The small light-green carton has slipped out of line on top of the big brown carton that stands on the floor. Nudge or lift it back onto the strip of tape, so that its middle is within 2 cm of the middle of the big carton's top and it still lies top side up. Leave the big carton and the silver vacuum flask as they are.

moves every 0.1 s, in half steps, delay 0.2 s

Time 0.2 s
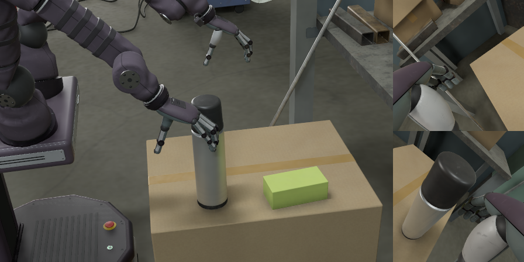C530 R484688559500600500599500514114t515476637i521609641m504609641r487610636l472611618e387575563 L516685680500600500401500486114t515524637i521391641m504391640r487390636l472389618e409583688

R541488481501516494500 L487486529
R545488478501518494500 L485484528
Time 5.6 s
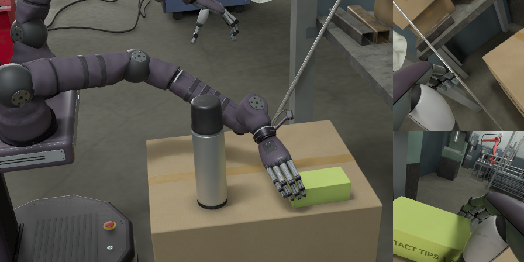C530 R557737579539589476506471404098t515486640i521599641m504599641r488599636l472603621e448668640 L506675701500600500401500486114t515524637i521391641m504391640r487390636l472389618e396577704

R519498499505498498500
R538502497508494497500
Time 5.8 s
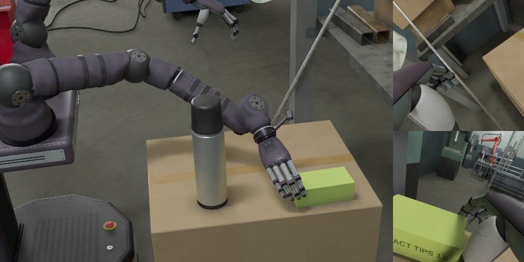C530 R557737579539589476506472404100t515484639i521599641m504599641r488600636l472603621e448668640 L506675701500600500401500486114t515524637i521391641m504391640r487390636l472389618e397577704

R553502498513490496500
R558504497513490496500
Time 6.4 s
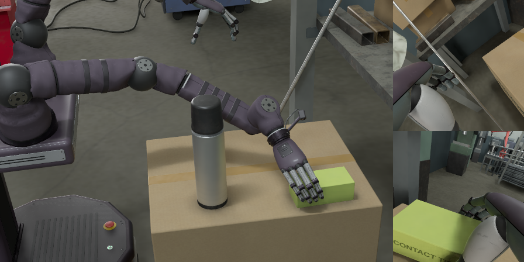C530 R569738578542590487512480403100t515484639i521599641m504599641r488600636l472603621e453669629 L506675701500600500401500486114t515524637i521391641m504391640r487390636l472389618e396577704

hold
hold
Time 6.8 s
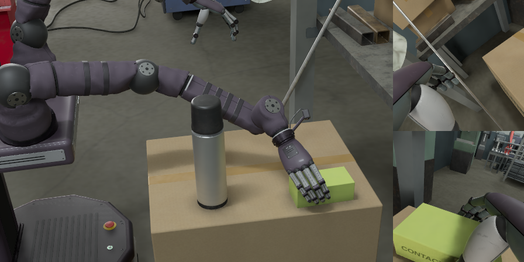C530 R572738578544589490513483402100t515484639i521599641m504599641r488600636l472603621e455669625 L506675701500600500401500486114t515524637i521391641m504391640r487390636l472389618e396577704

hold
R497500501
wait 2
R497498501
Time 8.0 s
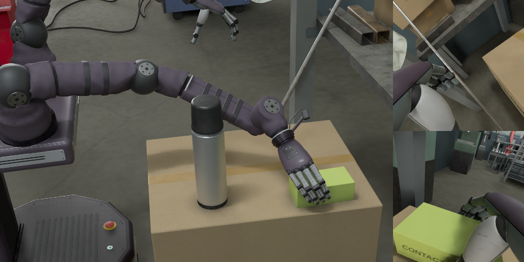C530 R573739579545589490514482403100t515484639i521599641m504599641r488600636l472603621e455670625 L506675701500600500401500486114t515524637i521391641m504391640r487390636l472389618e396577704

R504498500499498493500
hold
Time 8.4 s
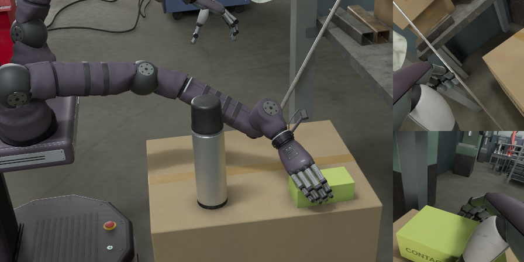C530 R574738578549587491515481403100t515484639i521599641m504599641r488600636l472603621e454671626 L506675701500600500401500486114t515524637i521391641m504391640r487390636l472389618e396577704

Rt500507500i500495500m500495500r500495500l500495500
hold
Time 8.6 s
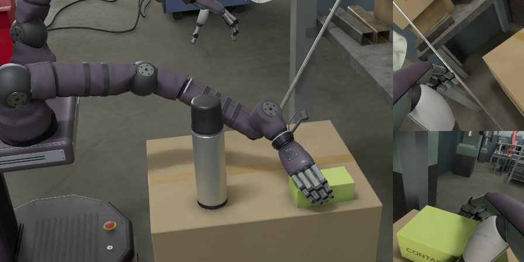C530 R574738578550586491515481403100t515484639i521599641m504599641r488600636l472603621e454671626 L506675701500600500401500486114t515524637i521391641m504391640r487390636l472389618e396577704

Rt500506500i500495500m500495500r500495500
Rt500506500i500495500m500495500r500495500l500496500
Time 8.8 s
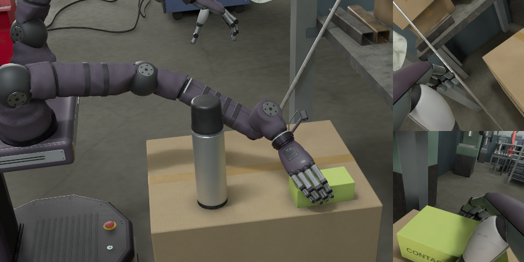C530 R574738578550586491515481403094t515488639i521597641m504597641r488598636l472600621e454671626 L506675701500600500401500486114t515524637i521391641m504391640r487390636l472389618e396577704

Rt500506500i500495500m500495500r500495500l500496500
Rt500501500i500495500m500495500r500495500l500496500
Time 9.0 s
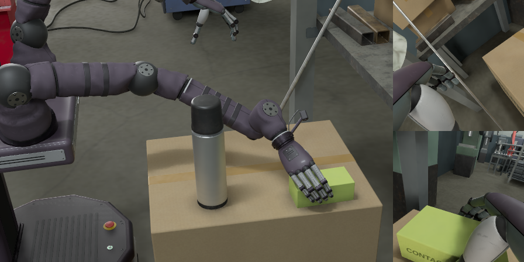C530 R574738578550586491515481403088t515491639i521594641m504594641r488595636l472598621e454671626 L506675701500600500401500486114t515524637i521391641m504391640r487390636l472389618e396577704

Ri500495500m500495500r500495500l500496500
Ri500495500m500495500r500495500l500496500
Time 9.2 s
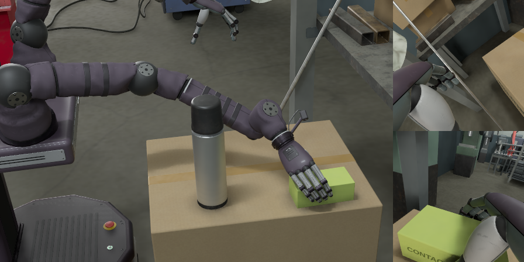C530 R574738579550586491515481403081t515495639i521590641m504590641r488591636l472594621e454671626 L506675701500600500401500486114t515524637i521391641m504391640r487390636l472389618e396577704

Ri500501500m500495500r500495500l500496500
Rt500502500i500499500m499500500r500495500l500495500
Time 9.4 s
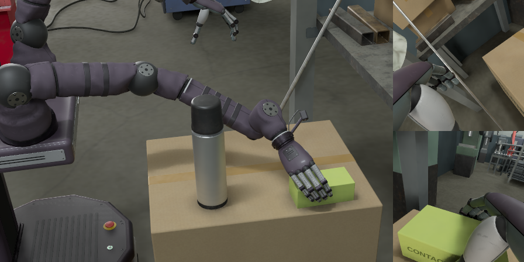C530 R574738578550586491515481403080t515493639i521589641m504588641r488588636l472592621e454671626 L506675701500600500401500486114t515524637i521391641m504391640r487390636l472389618e396577704

Rt500512501i500495499m500498499l500495500
R497496501t500522501i500489499m500496499
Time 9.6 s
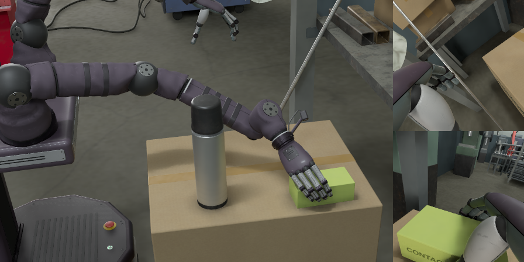C530 R574738578550586491515481403080t515493639i521589641m504586641r488586636l472589621e454671626 L506675701500600500401500486114t515524637i521391641m504391640r487390636l472389618e396577704

Rt501529500i500485499m500492499r500496500l500499500
R498492499l500499500
R498486499t500528499i499485499m500491499
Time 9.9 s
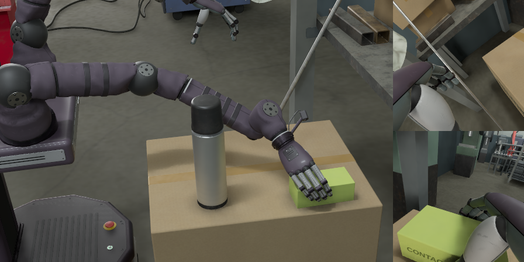C530 R574738578550586491515481403077t516495640i521587640m504586640r488585636l472586621e454671626 L506675701500600500401500486114t515524637i521391641m504391640r487390636l472389618e396577704

R498474499r500496499
R497464501l500499500
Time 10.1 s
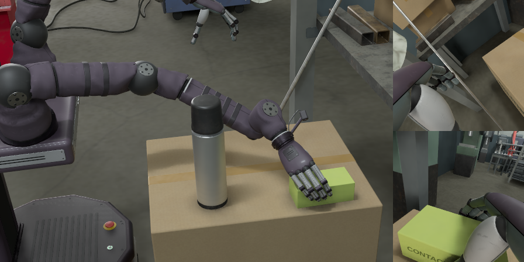C530 R574738578550586491515481403075t516496640i521587641m504586640r487585636l472586621e454671627 L506675701500600500401500486114t515524637i521391641m504391640r487390636l472389618e396577704

R497464501
R497468501
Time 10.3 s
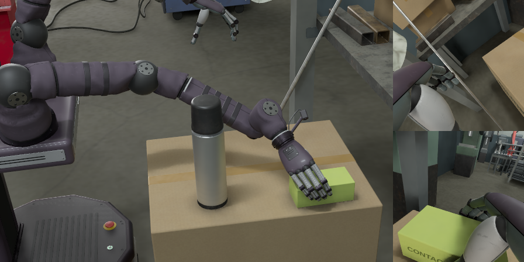C530 R574737578550586491515481403075t515496640i521586641m504585641r487585636l472586621e454670627 L506675701500600500401500486114t515524637i521391641m504391640r487390636l472389618e396577704

hold
hold
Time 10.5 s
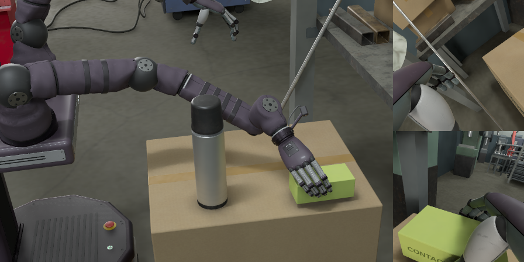C530 R574734578550586491515481403075t515496640i520586641m504585641r487585636l472586621e454668628 L506675701500600500401500486114t515524637i521391641m504391640r487390636l472389618e396577704

hold
R486494509
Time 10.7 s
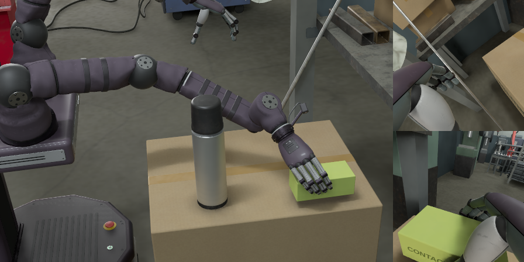C530 R574732578550586491515481403075t515496640i520586641m504585641r487585636l472586621e454667628 L506675701500600500401500486114t515524637i521391641m504391640r487390636l472389618e396577704

R473492522
R448492543
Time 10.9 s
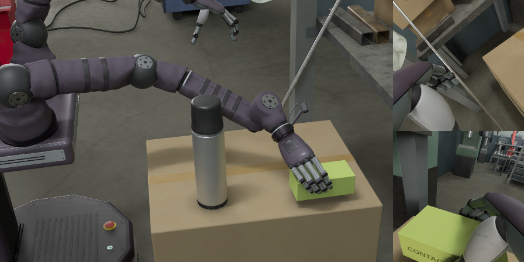C530 R574732578550586491515481403075t515496640i520586641m504585641r487585636l472586621e454667629 L506675701500600500401500486114t515524637i521391641m504391640r487390636l472389618e396577704

R428492560498502499500
R409492574
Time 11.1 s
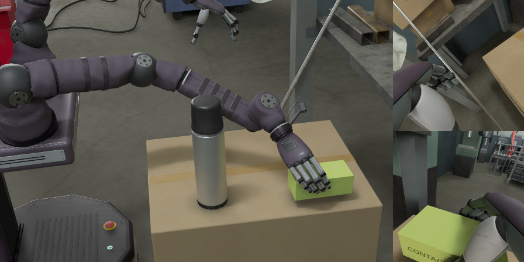C530 R573732580550586491515481403075t515496640i520586641m503585641r487585636l472586621e453666631 L506675701500600500401500486114t515524637i521391641m504391640r487390636l472389618e396577704

R400492583500504500500
R394492587
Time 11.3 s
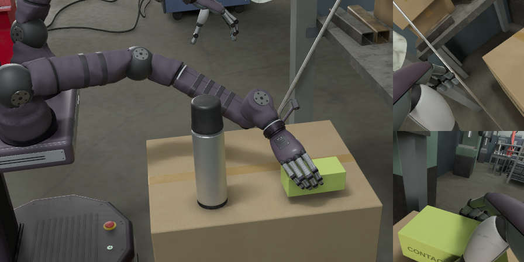C530 R567732584550586491515481403075t515496640i520586641m503585641r487585636l472586621e449663639 L506675701500600500401500486114t515524637i521391641m504391640r487390636l472389618e396577704

R394496587499504502500
R395498585499504502500
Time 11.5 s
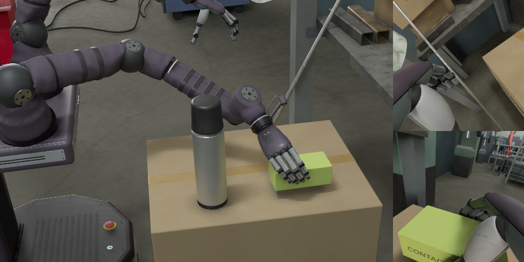C530 R559731592551586490514481403075t515496640i520586641m503585641r487585636l472586621e442661649 L506675701500600500401500486114t515524637i521391641m504391640r487390636l472389618e396577704

R401502581
R410506573
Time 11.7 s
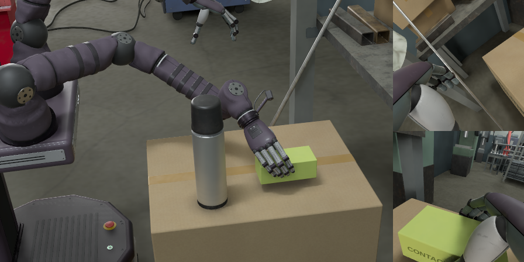C530 R550731599551586490513481403075t515496640i520586641m503585641r487585636l472586621e434660658 L506675701500600500401500486114t515524637i521391641m504391640r487390636l472389618e397577704

R423512561500502500500
R442522546
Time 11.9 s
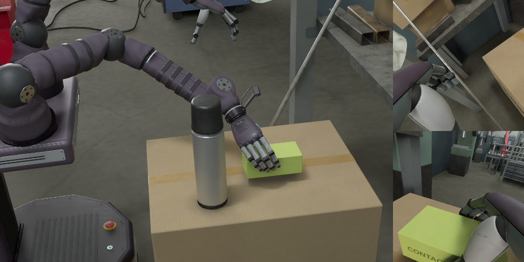C530 R541731607550586489512481403075t515496640i520586641m503585641r487585636l472586621e426659665 L506675701500600500401500486114t515524637i521391641m504391640r487390636l472389618e397577704

R461530532
R478532516
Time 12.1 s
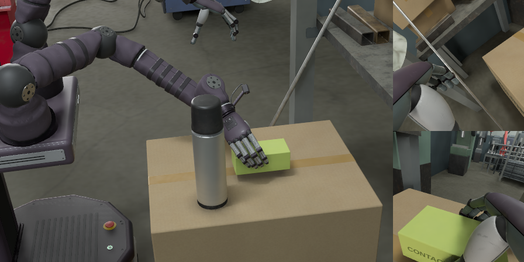C530 R534732613550586489512481403075t515496640i520586641m503585641r487585636l472586621e419659670 L506675701500600500401500486114t515524637i521391641m504391640r487390636l472389618e397577704

R490522506
R497512501
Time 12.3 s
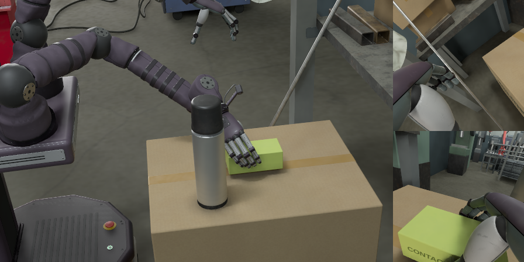C530 R530735616550586489511480403075t515496640i520586641m503585641r487585636l472586621e415661672 L506675701500600500401500486114t515524637i521391641m504391640r487390636l472389618e397577704

hold
hold
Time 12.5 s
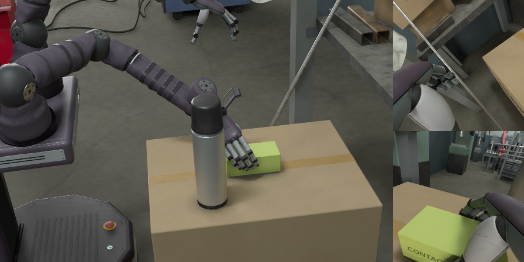C530 R529738617550586489511480403075t515496640i520586641m503585641r487585636l472586621e415663673 L506675701500600500401500486114t515524637i521391641m504391640r487390636l472389618e397577704

Rt499528499r501496500l499498500
hold
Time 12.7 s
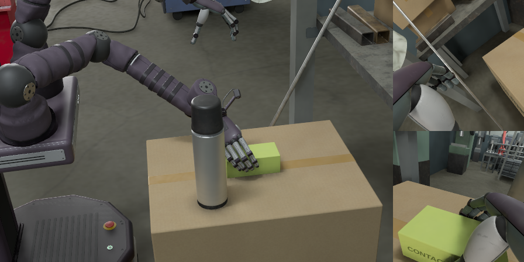C530 R529738617550586489511481403075t515496640i520586641m503585641r487585636l472586621e415663673 L506675701500600500401500486114t515524637i521391641m504391640r487390636l472389618e397577704

R498500499t499521500i500489499m501494499r501497500l500499500
Rt500507501i500496500m500498500r500499500l501500500
Rt500499500i500501500m500501500r500501500l501502500
Rt500497500i500503500m500503500r500503500l500503500
Rt500496500i500505500m500505500r500505500l500506500
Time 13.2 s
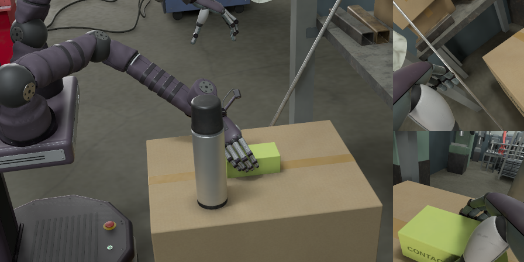C530 R529738617550586489511481403078t516494640i520588641m503587641r487586636l472587621e415663672 L506675701500600500401500486114t515524637i521391641m504391640r487390636l472389618e397577704

Rt499494500i500506500m500508500r500510500l500507500
Rt499497500m500506500r500507500l500506500
Ri500502500m500503500l500505500
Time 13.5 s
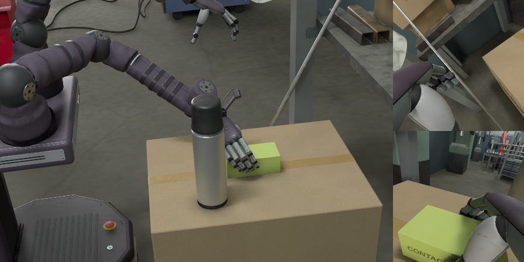C530 R529739617550586489511481403084t516492640i520591641m504590641r487589636l472590621e415663672 L506675701500600500401500486114t515524637i521391641m504391640r487390636l472389618e397577704

R499496497t500495500i500506500m500507500r500507500l500510500
R499488497t500492500i500510500m500510500r500511500l500512499
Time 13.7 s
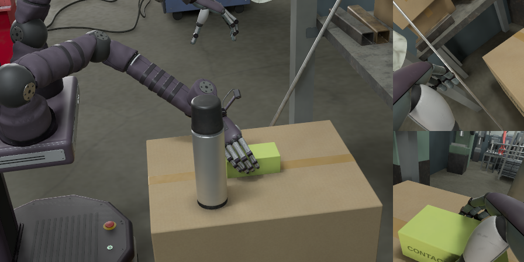C530 R529739617550586489511481403090t515489640i520594641m503594641r487595636l472594621e415663672 L506675701500600500401500486114t515524637i521391641m504391640r487390636l472389618e397577704

R498474499r500509500
R496450503t500495499l501501501
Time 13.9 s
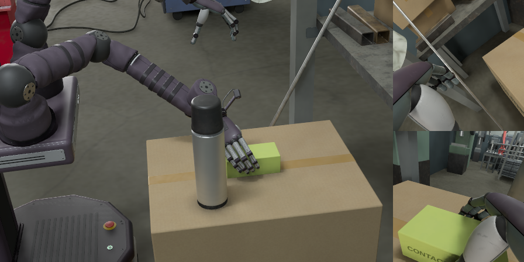C530 R529738617550586489511481403096t515486640i521597641m503598641r487598636l472601621e415663672 L506675701500600500401500486114t515524637i521391641m504391640r487390636l472389618e397577704

R493428505
R487408511l500499501
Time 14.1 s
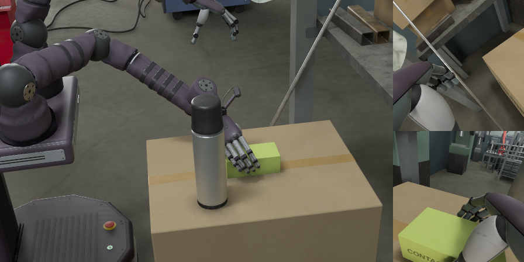C530 R529736617550586489511481403107t515482640i521604641m503604641r487605636l472607620e415662673 L506675701500600500401500486114t515524637i521391641m504391640r487390636l472389618e397577704

R478398516l500502499
R467394528
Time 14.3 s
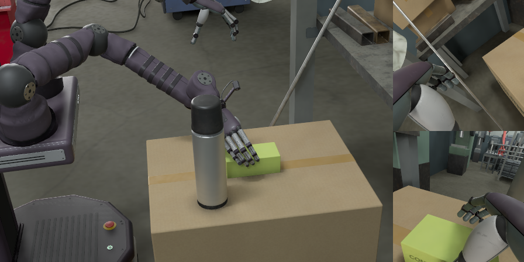C530 R529732618550586489511481403109t515480639i521604641m503604641r487605636l473606621e414658673 L506675701500600500401500486114t515524637i521391641m504391640r487390636l472389618e397577704

R459400535
R454414541
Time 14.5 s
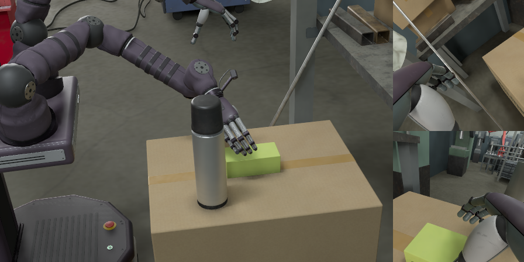C530 R527721620550586489511481403110t515480639i521604641m503604641r487605636l472606621e411652675 L506675701500600500401500486114t515524637i521391641m504391640r487390636l472389618e397577704

R453432539
R460454533
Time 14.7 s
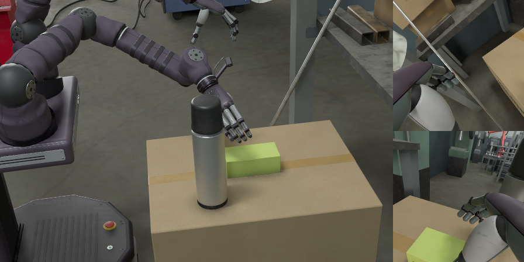C530 R523712623550586489511481403110t515480639i521604641m503604641r487605636l473606621e407646676 L506675701500600500401500486114t515524637i521391641m504391640r487390636l472389618e397577704

R472472524
R485486512
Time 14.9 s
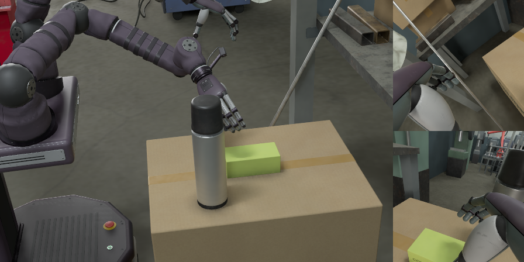C530 R519706627550586489511481403110t515480639i521604641m503604641r487605636l473606621e401641677 L506675701500600500401500486114t515524637i521391641m504391640r487390636l472389618e397577704

hold
hold
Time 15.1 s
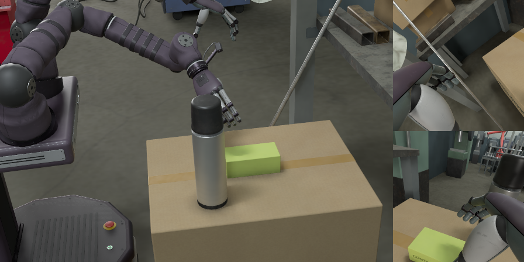C530 R517704629550586489511480403110t515480639i521604641m503604641r487605636l473606621e398639678 L506675701500600500401500486114t515524637i521391641m504391640r487390636l472389618e397577704

R498498499
hold
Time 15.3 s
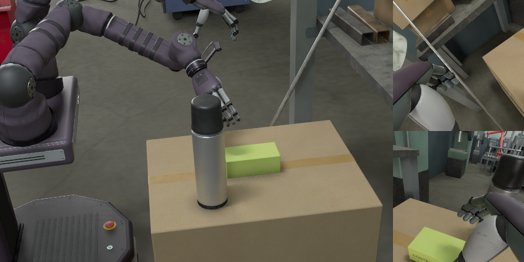C530 R516704629550586489511480403110t515480639i521604641m503604641r487605636l473606621e397639678 L506675701500600500401500486114t515524637i521391641m504391640r487390636l472389618e397577704

hold
hold
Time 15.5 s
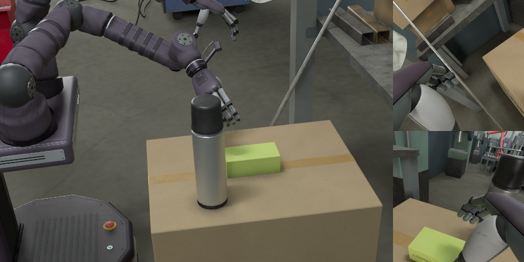C530 R516704629550586489511480403110t515480639i521604641m503604641r487605636l473606621e397639678 L506675701500600500401500486114t515524637i521391641m504391640r487390636l472389618e397577704

hold
hold
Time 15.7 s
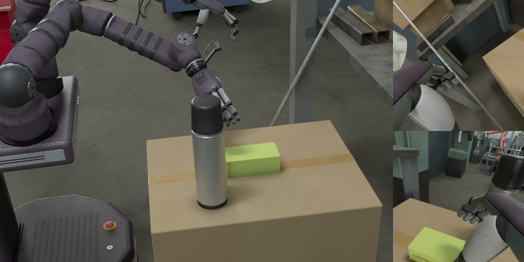C530 R516704629550586489511481403110t515480639i521604641m503604641r487605636l473606621e397639678 L506675701500600500401500486114t515524637i521391641m504391640r487390636l472389618e397577704

hold
hold
